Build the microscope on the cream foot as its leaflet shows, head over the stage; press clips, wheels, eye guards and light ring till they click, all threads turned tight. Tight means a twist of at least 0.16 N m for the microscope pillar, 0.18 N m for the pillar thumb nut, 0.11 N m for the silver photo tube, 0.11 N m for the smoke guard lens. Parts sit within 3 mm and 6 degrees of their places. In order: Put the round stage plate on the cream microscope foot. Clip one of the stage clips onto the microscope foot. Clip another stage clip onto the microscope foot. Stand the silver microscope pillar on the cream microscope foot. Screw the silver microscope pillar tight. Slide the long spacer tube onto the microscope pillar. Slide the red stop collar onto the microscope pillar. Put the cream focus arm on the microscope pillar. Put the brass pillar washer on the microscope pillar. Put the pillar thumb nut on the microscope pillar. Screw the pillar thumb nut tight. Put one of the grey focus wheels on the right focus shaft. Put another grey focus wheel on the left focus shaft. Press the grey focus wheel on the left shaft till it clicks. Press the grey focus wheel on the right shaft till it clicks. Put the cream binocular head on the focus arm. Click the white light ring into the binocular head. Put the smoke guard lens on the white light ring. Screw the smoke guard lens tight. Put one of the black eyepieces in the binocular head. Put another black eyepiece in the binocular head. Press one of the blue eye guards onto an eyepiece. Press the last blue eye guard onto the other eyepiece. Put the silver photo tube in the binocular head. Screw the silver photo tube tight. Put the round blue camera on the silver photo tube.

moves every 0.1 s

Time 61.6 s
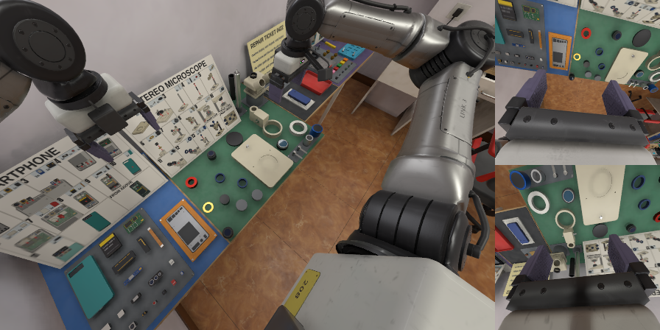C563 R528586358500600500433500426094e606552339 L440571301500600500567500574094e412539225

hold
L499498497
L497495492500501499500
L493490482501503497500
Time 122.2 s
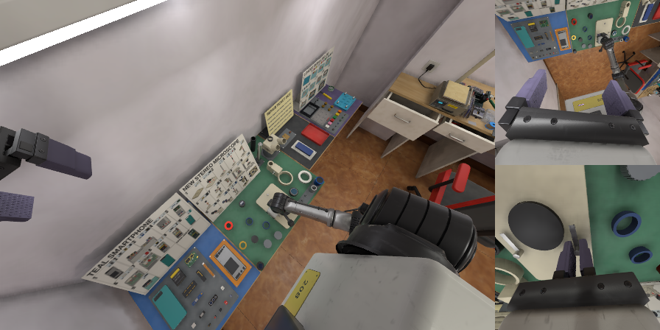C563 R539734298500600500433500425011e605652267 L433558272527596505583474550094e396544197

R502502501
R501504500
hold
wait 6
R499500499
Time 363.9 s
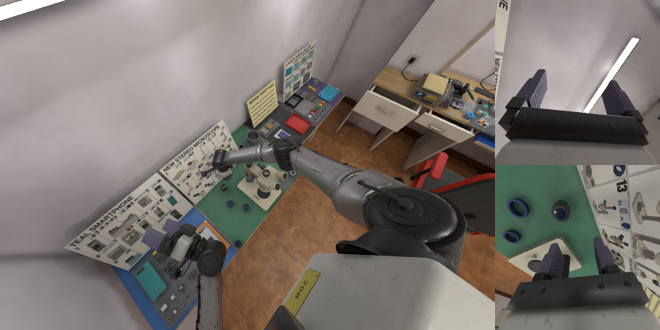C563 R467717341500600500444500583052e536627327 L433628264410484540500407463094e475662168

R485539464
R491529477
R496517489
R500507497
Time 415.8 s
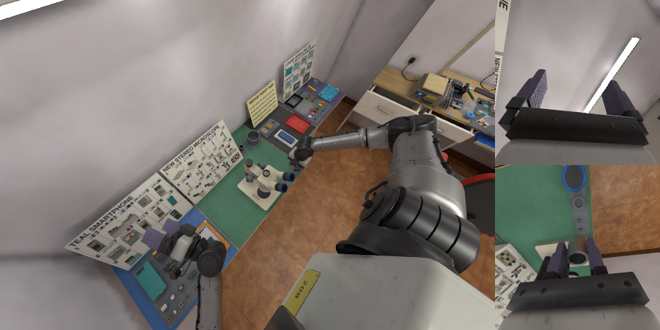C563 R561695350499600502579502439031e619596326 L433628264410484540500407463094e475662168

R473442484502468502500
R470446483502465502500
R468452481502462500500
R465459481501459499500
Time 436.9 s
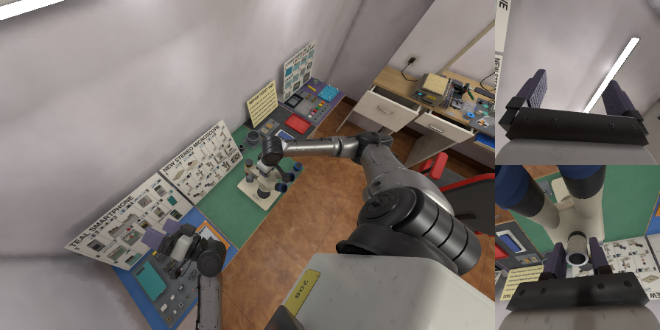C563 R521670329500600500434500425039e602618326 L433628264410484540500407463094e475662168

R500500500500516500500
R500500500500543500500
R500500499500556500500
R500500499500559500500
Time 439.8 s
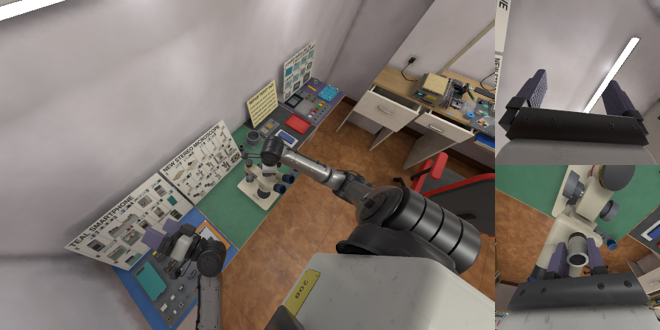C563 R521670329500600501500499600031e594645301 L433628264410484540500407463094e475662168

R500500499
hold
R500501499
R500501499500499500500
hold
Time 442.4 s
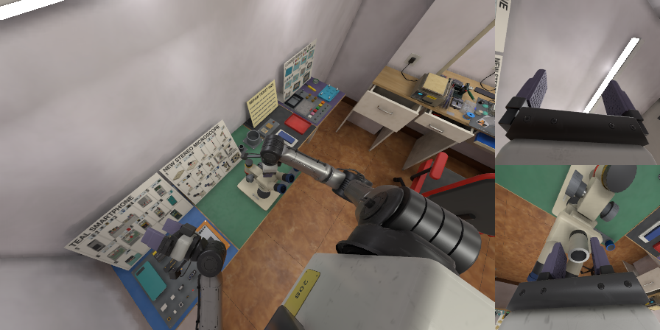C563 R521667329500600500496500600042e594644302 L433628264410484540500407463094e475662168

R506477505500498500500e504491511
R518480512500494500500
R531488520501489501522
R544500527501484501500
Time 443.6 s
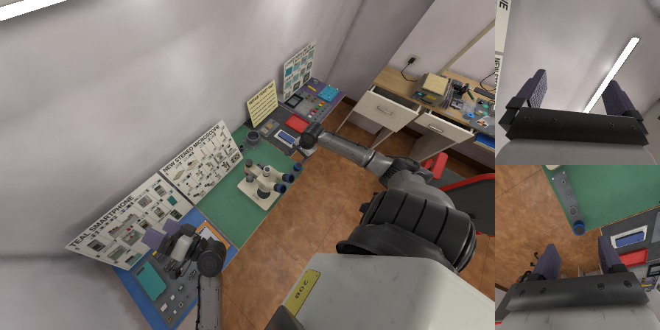C563 R567686359499600500437499578064e624622302 L433629264410484540500407463094e475662168

R527558518500488498500
R522561515500490499500
R518561512500491500500
R512558509500493500500
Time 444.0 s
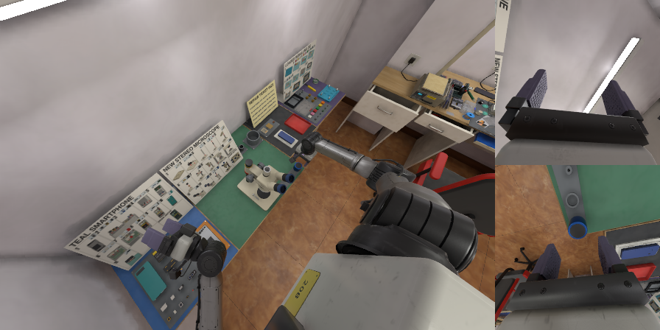C563 R576711365500600499427500568064e617629303 L433629264410484540500407463094e475662168

R508552506501495500500
R503537503501497500500
R500522501
R498509501
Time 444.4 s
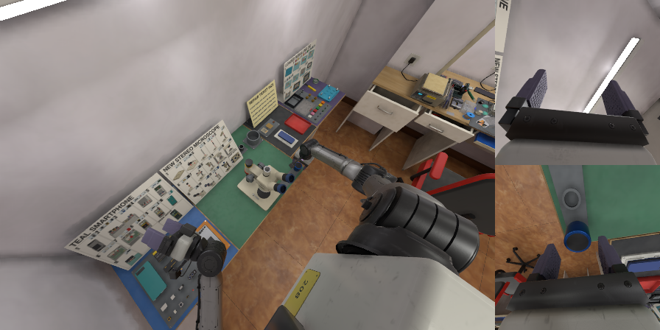C563 R578724366499600500424500565064e608635304 L433629264410484540500407463094e475662168

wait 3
R500500500
hold
hold
R500505500
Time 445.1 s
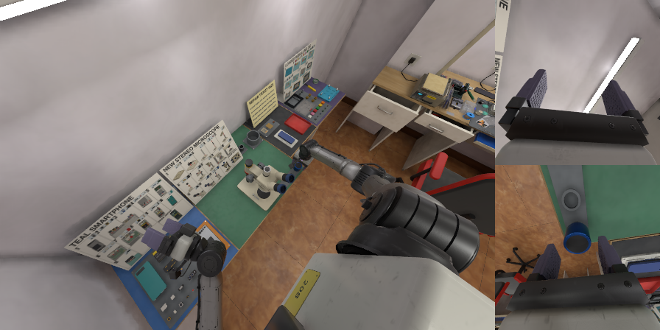C563 R578725366500600500424500565064e608636303 L433629264410484540500407463094e475662168

R500510500
R499517500
R500520500
R500518500
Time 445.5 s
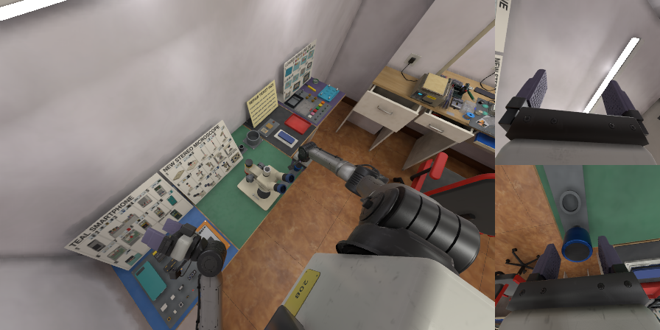C563 R577731366500600500424500565064e603639304 L433629264410484540500407463094e475662168

R500512500
hold
hold
hold
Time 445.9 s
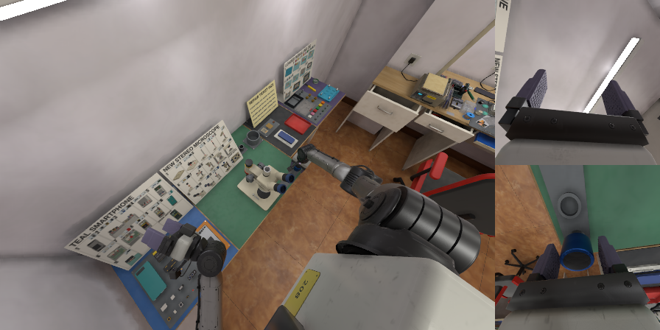C563 R577734366500600500424500565064e600640304 L433629264410484540500407463094e475662168

R501500500500500499470
hold
hold
hold
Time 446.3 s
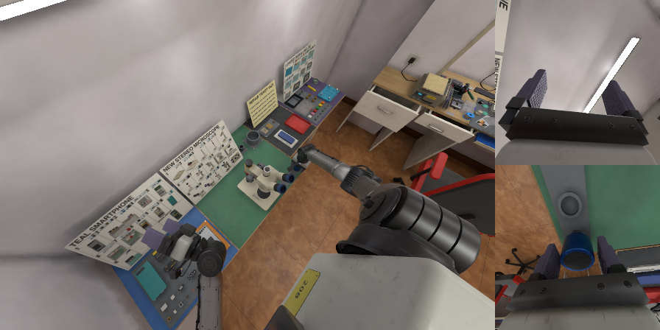C563 R578734366500600500424500565057e600640304 L433629264410484540500407463094e475662168

hold
hold
hold
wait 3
R500495500
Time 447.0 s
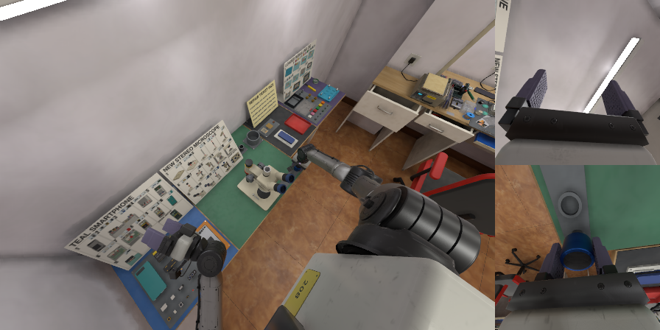C563 R578734366500600500424500565047e600640304 L433629264410484540500407463094e475662168

R499489500
R499478500e519488501
R498468499499498500500e526483501
R494456497499494501500
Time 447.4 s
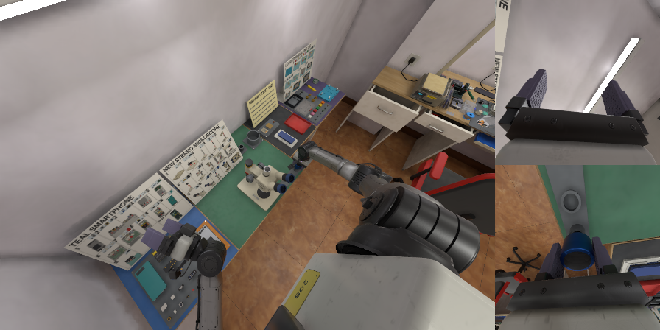C563 R577726366501600500424500564047e607636304 L433629264410484540500407463094e475662168

R490448493499490501500
R485442490500484500500
R479440488500479500500
R474440485500475501500
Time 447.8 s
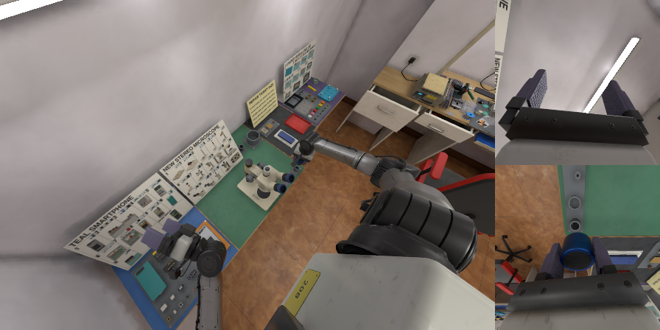C563 R571703362500600501412500547047e620623306 L433628264410484540500407463094e475662168

R470442483500473501500
R467445481500470501500
R464447480500468500500
R461449478500465500500
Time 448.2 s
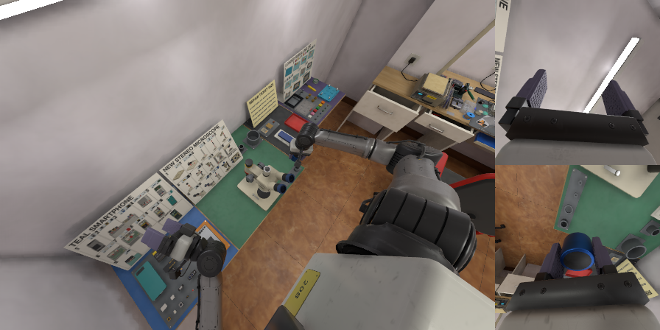C563 R558680355499600502400499508047e625610312 L433628264410484540500407463094e475662168

R459452477500463500500
R457455475499461500500
R455458473499460499500
R453462470499459499500
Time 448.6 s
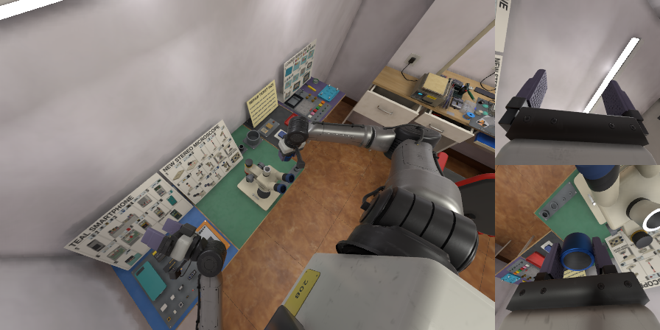C563 R541661344500600501411500455047e619604322 L433628264410484540500407463094e475662168

R453467469499460499500
R457477470499465500500
R465487474500472500500
R478497482500483500500
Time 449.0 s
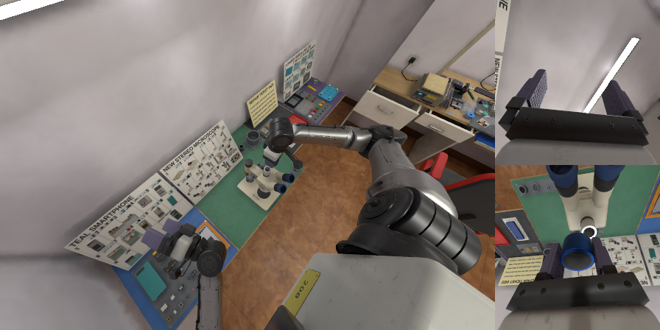C563 R524651332500600501443501418047e605613328 L433628264410484540500407463094e475662168

R489502491499492500500
R496503497
hold
hold
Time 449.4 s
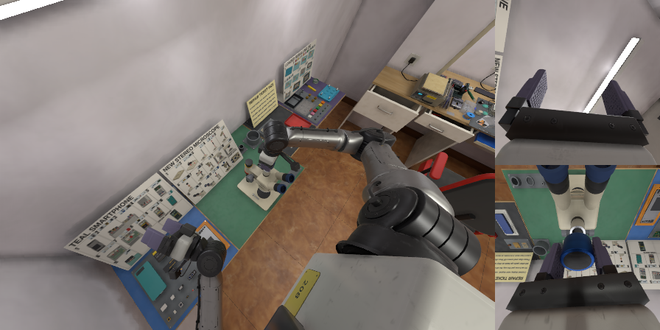C563 R521652329500600500449500414047e602616328 L433628264410484540500407463094e475662168

hold
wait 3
R500503500
R500507500
R500510500
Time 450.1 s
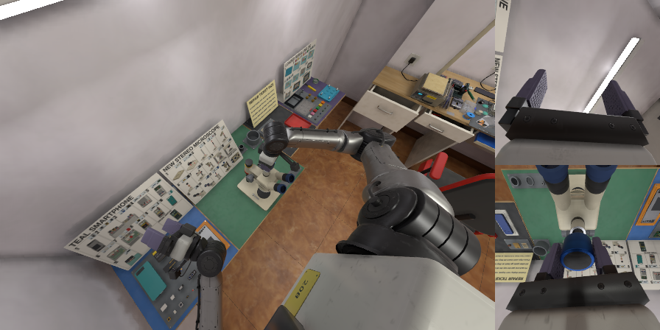C563 R521653329500600500449500414047e602616327 L433628264410484540500407463094e475662168

R500511500
R500509500501500500500
R500506500
hold
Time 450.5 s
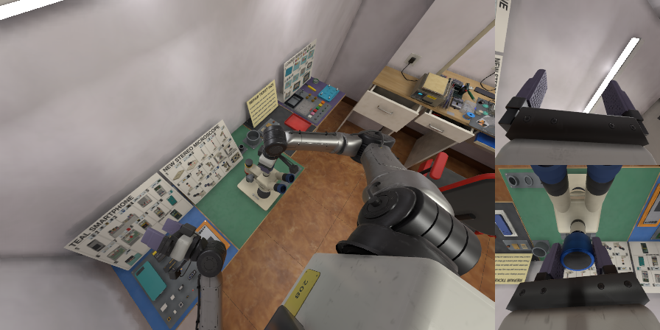C563 R521657329500600501449501414047e602617327 L433628264410484540500407463094e475662168

hold
hold
R500502500
R500505500
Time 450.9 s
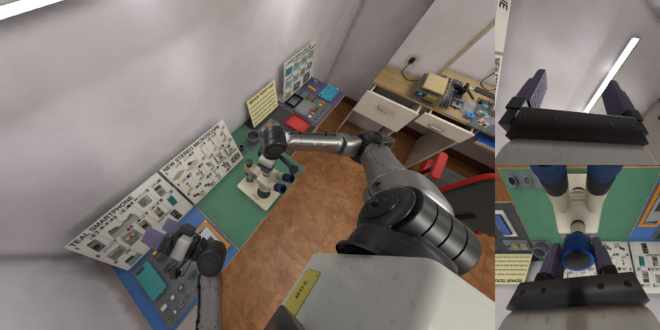C563 R521657329500600501449501414047e602618326 L433628264410484540500407463094e475662168

R500509500
R500510500
R500507500
R501504500
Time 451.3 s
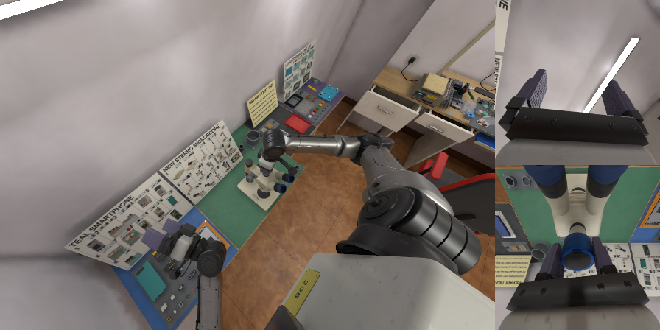C563 R521661329500600501449501414047e602619326 L433628264410484540500407463094e475662168

hold
hold
R500500500
hold
R500501500500500500511
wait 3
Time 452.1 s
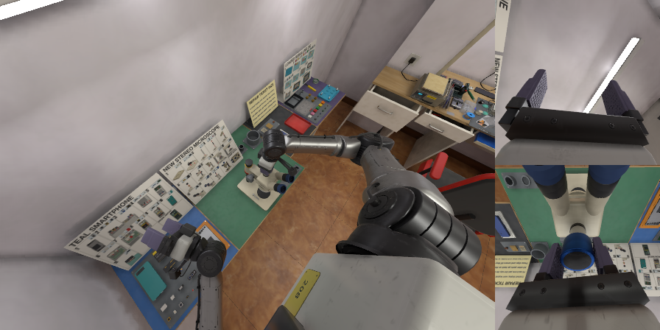C563 R521662329500600501449500414053e602619325 L433628264410484540500407463094e475662168

R500500500
hold
hold
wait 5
R500496500
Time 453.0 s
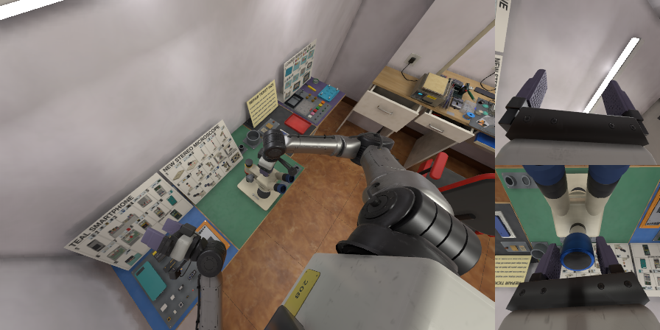C563 R521661329500600501449501414058e602619325 L433628264410484540500407463094e475662168

R500490500
R500479500
R501470501499500500500
R504462502498501502500
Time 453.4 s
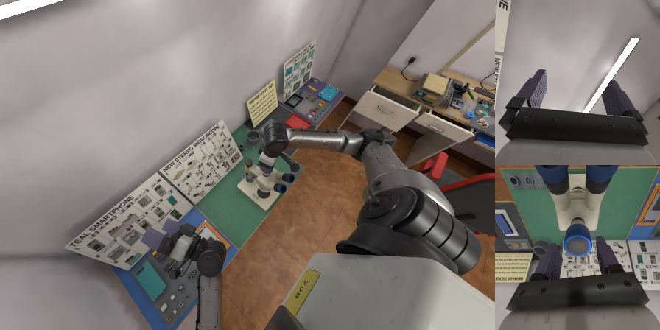C563 R521652330500600500449500414058e602616327 L433628264410484540500407463094e475662168

R509460502495501503500
R519466502491502506500e527468501
R526476501488503508500e540456495
R527490499e538449496
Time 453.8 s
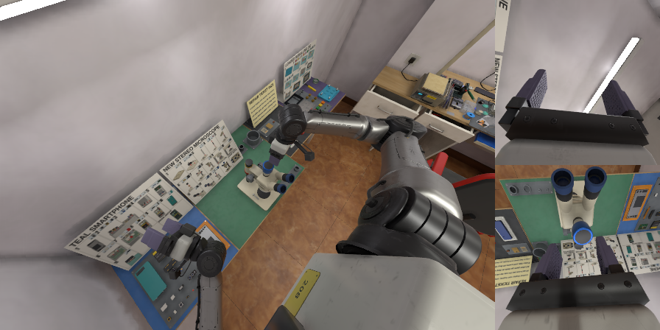C563 R529639330491599488447485417058e613603328 L433628264410484540500407463094e475662168

R524501498498500501500e527451499
R521506497502499499500e519463497
R522508497503499498500e518483490
R531516495506498496500e521515474
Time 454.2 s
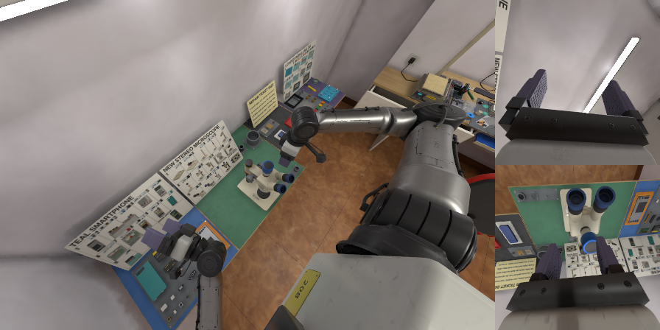C563 R539642329493599491448488416058e622588326 L433629264410484540500407463094e475662168

R539523492509498493500e526531462
R535522491508499493500
R524515494506499496500
R511507498
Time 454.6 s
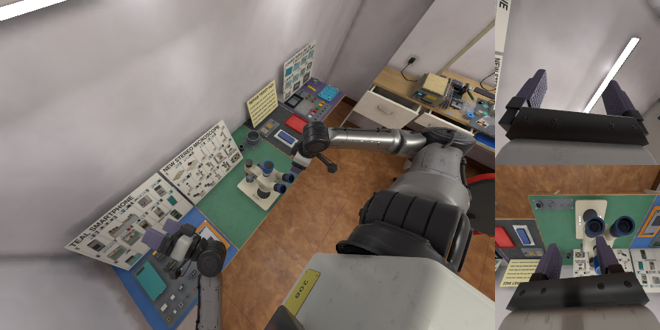C563 R551650327499600500449500414058e631597313 L433629264410484540500407463094e475662168

R504503499501500499500
hold
hold
hold
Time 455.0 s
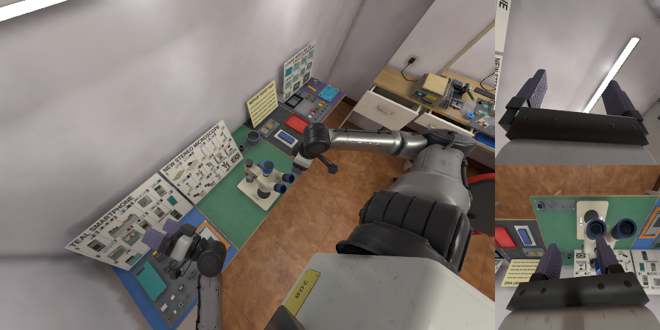C563 R551650326500600501449501414058e632598312 L433629264410484540500407463094e475662167

hold
hold
hold
hold
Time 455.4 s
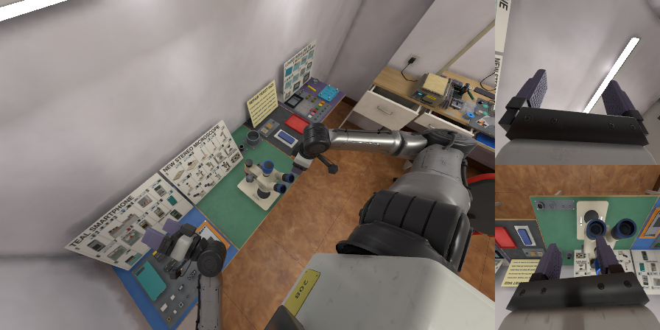C563 R551650326500600501449501414058e632598312 L433629264410484540500407463094e475662168

hold
hold
hold
hold
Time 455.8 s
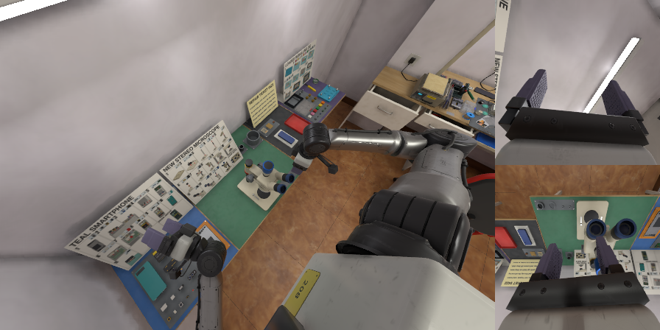C563 R551650326500600501449501414058e632598312 L433629264410484540500407463094e475662168

done
